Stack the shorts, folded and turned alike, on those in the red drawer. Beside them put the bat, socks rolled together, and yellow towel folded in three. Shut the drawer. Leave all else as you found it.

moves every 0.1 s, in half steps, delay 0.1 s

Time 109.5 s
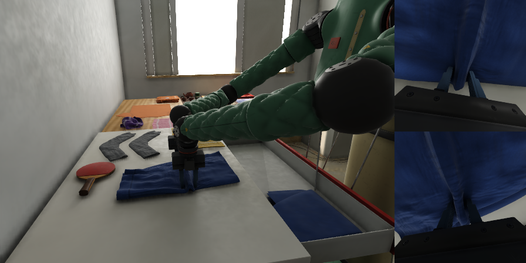C519 R482615482500600500401500484030e546557591 L490615438499600500599501515034e563516343

hold
R504506503500500500490 L502506498500500500490
R504504503500500500490 L502506498500500500490
R502504500500500500493 L504504499500498498494
R502506500
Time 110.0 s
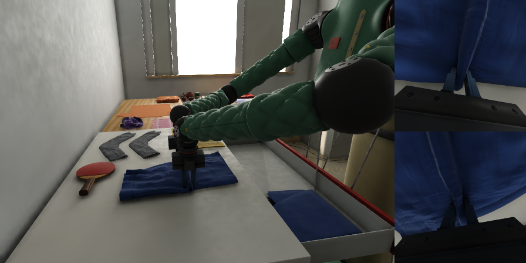C519 R482615482500600500401500484021e546557591 L490615438499600500599501515021e563516343

L504506499500500500500
hold
R504504503502500498492 L502504498500500500492
R504504503502500498492 L502504498500500500492
R502506502500500500495 L502506498498500500494
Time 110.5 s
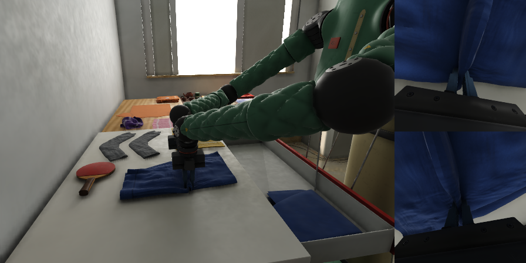C519 R482615482500600500401500485009e546557591 L490615438499600500599501515012e563516343

R504506503500500500495 L504506499498500500494
R504506503 L504504501500500500495
L504504499500500500495
L504506499500500500495
R504504503
hold
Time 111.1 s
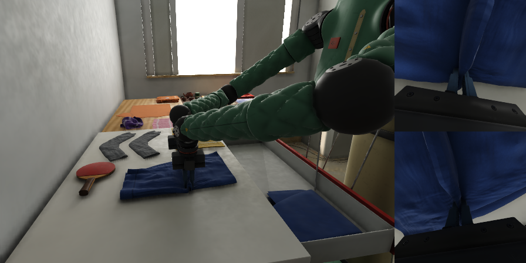C519 R482615482500600500401500485007e546557591 L490615438499600500599501515010e563516343

hold
R502498502 L502498498
R502492502 L504492499
R504484503 L504484501
R504474503 L502474500
R502462500 L502464500
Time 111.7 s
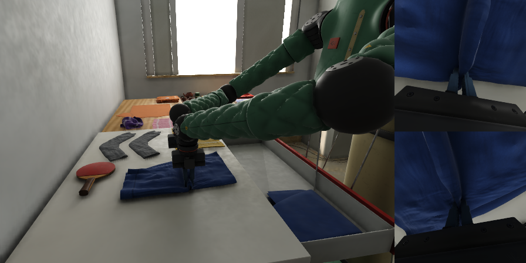C519 R482613482501600500401501485007e546557592 L490613438499600500599501515009e563516343

R502456500 L504456501498500498500
R504448501 L504448501
R504444503 L504444501
R504442501 L504442501e492478501
R504444501 L504442501e492476501
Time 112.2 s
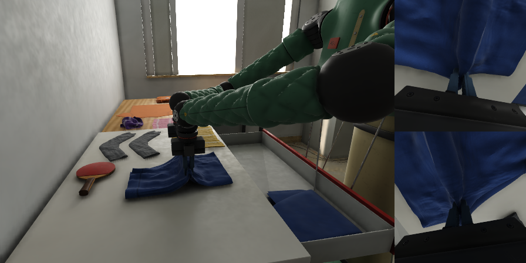C519 R482601482500600500401500485007e543553593 L490601438500600499599500515009e563511341

R506442501 L504440501e494476499
R506440501 L506442501e494480501
R508442501 L506442501e494480501
R508442501 L508442501e494480501
R508442501 L508442501e496480499
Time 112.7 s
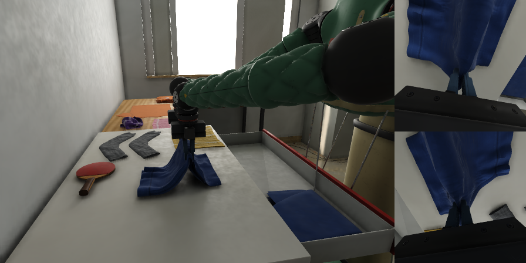C519 R483586482500600500401500485007e541549594 L491586438500600500599500515009e563503338

R508444501 L508442501e493480503
R512444502e480464501 L514444502e496480499
R518444503e472446510 L516444503
R522442503e471438516 L520444503
R526448504e475442514 L526448504
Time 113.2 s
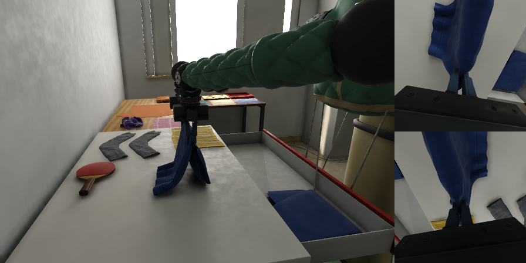C519 R486572483500600500401500485007e536540596 L494572438500600500599500515009e563496336

R530450505e482456509 L528450504
R532450505e486460510 L532450505
R538456506e486456512 L536456506
R539456506e490462513 L539456506
R545464507e496480510 L543462507
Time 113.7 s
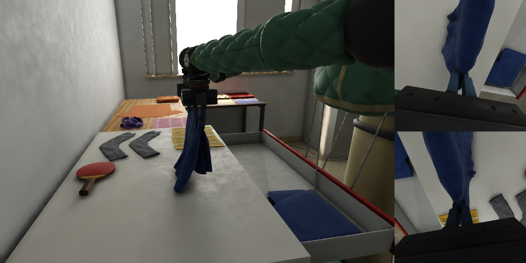C519 R494560484500600500401500485007e532527602 L502560440500600499599500515009e565490332

R550468506e496476512 L547468508
R551472508e494462515 L551474508
R551476508e498472514 L549478508
R547482508e501488508 L547482508
R543488507e503502505 L541486507
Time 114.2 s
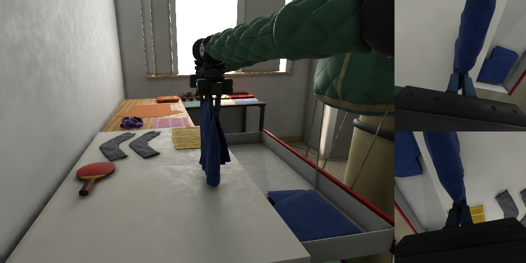C519 R507553486500600500401500485007e532518607 L514553442500600499599500515009e568487329

R538492506 L536490506
R530494505 L530492505
R522494503 L524496504
R518494503 L518496503
hold
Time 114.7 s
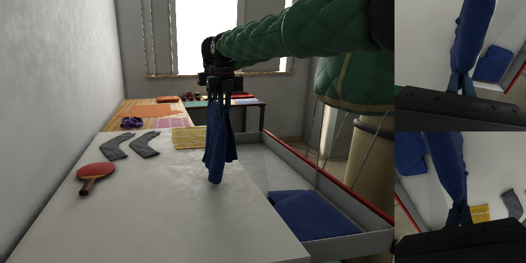C519 R515552487500600500401500485007e533518610 L521552443500600499599500515009e570487328

hold
hold
hold
hold
hold
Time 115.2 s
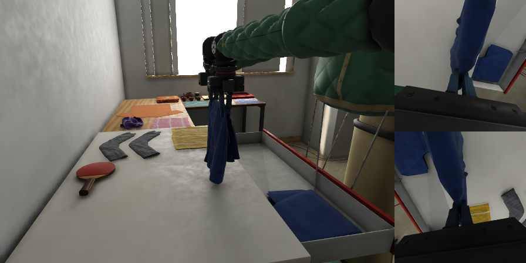C519 R515552487501600500401501485007e533519610 L522552443501600499599500515009e570487328

hold
hold
hold
hold
hold
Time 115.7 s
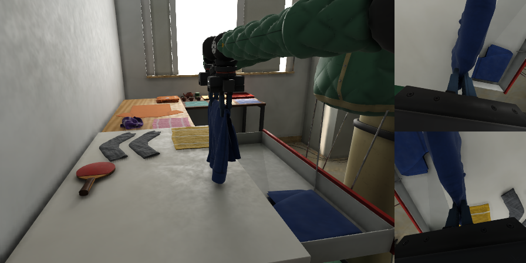C519 R515552487501600500401501485007e533519610 L522552443501600499599500515009e570487328

hold
hold
hold
hold
hold
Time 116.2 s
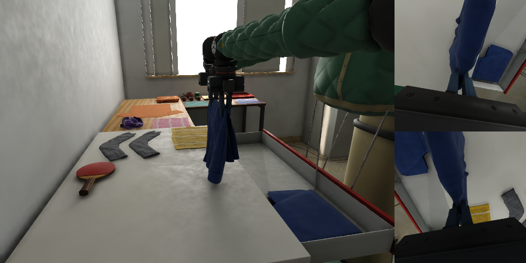C519 R515552487501600500401501485007e533519610 L522552443501600499599500515009e570487328

hold
hold
hold
hold
hold
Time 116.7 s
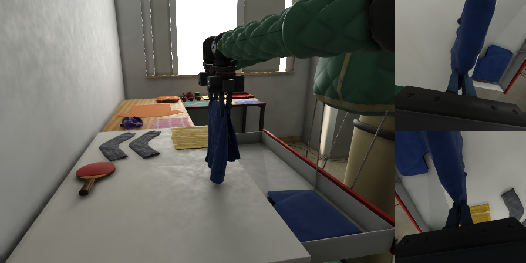C519 R515552487501600500401501485007e533519610 L522552443501600499599500515009e570487328

hold
hold
hold
hold
hold
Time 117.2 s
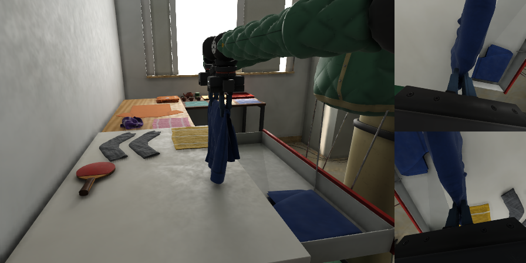C519 R515552487501600500401501485007e533519610 L522552443501600499599500515009e570487328

hold
hold
hold
hold
hold
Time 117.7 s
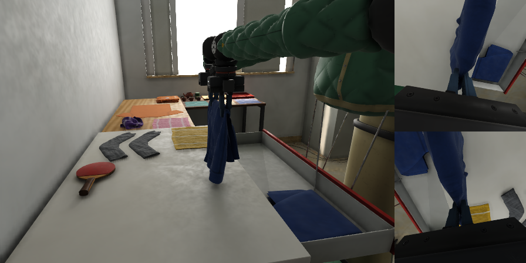C519 R515552487501600500401501485007e533519610 L522552443501600499599500515009e570487328

hold
hold
hold
hold
hold
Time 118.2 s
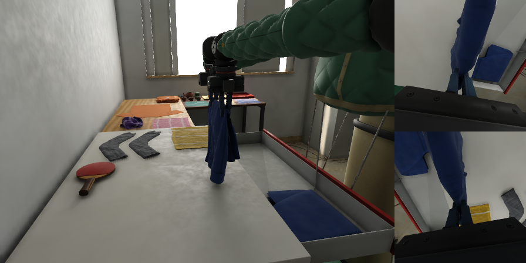C519 R515552487501600500401501485007e533519610 L522552443501600499599500515009e570487328

hold
hold
hold
B499501500
B495506500
B489516500
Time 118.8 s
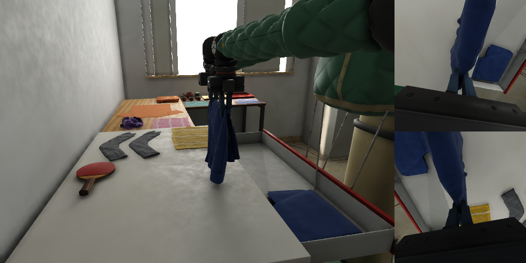C519 R515552487501600500401501485007e534519610 L522552443501600499599499515009e570487327

B481527500
R510492489502500502500 B473537500
R512492488 B468543500
B465548500
B463552500
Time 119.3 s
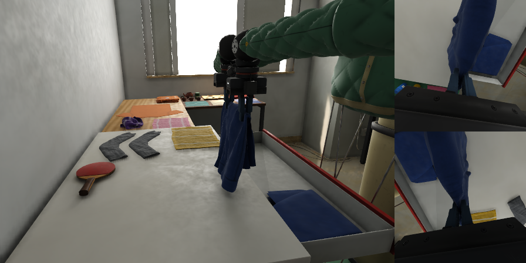C519 R532551471500600500401500484007e546518595 L538551427500600500599500515009e585486313

B463551500
B466547500
B470542501
B474536501
B481526500
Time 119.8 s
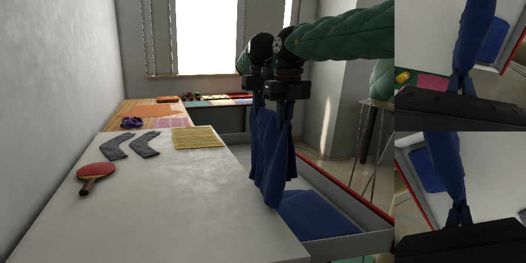C519 R553552449500600500401500485007e569519574 L560552405500600500599500515009e606487292

B489515500
hold
hold
hold
hold
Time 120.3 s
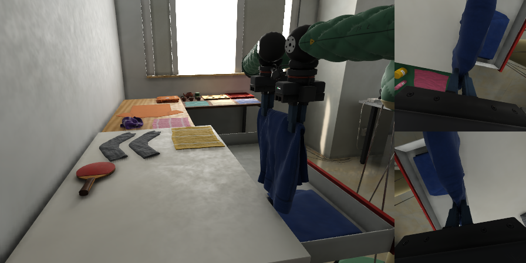C519 R557552446500600500401500485007e576519568 L564552401501600499599499515009e611487286

hold
R509494497 L509494495
R504496499
hold
hold
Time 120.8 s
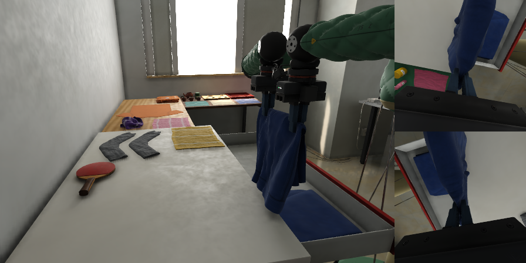C519 R558552445500600500401500484007e576519568 L564551401500600500599500515009e612487285

hold
hold
hold
hold
hold
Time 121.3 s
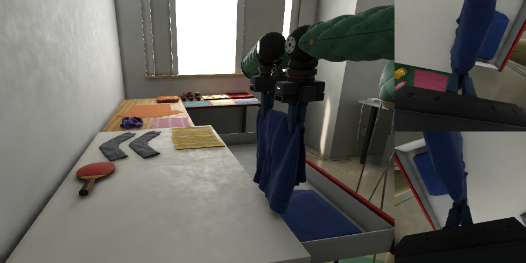C519 R557552446500600500401500485007e576519568 L564552401501600499599500515009e612487286

hold
hold
hold
hold
hold
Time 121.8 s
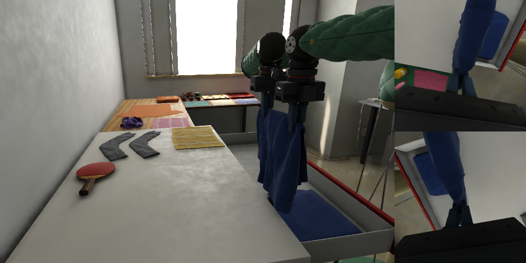C519 R557552446500600500401500485007e576519568 L564552401501600499599500515009e612487286

hold
hold
hold
hold
hold
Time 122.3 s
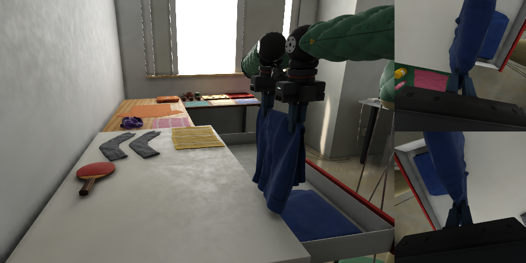C519 R557552445500600500401500485007e576519568 L564552401501600499599500515009e612487286

hold
hold
hold
hold
hold
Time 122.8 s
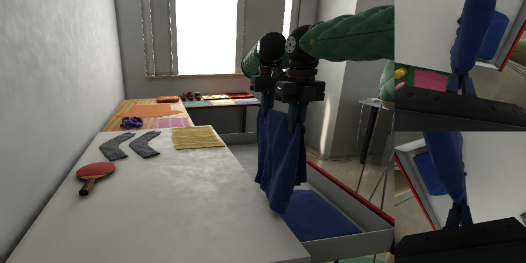C519 R557552446500600500401500485007e576519568 L564552401501600499599500515009e612487286

hold
hold
hold
hold
hold
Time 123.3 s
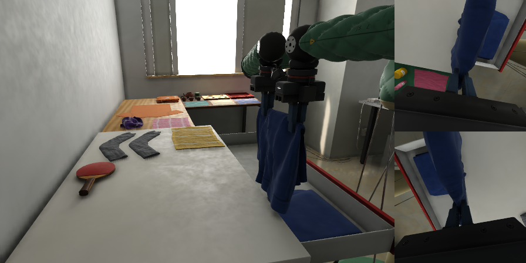C519 R557552446500600500401500485007e576519568 L564552401501600499599500515009e612487286

hold
hold
hold
hold
hold
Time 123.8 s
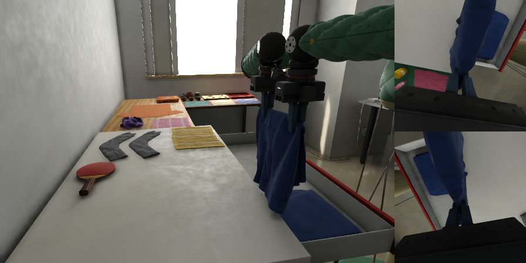C519 R557552446500600500401500485007e576519568 L564552401501600499599500515009e612487286

hold
hold
hold
hold
hold
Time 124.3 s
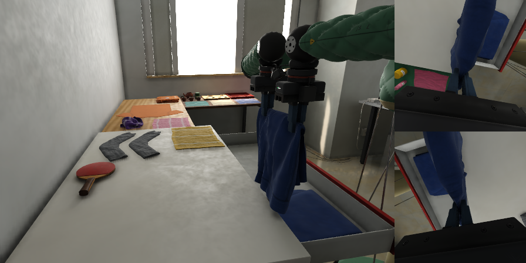C519 R557552446500600500401500485007e576519568 L564552401501600499599500515009e612487286

R506500501 L506500501
R510504502500500502500 L510504502500500502500
R514508502 L514508502
R516510503499500504500 L516512501499500504500
R517516505499500506500 L520518501501500506500
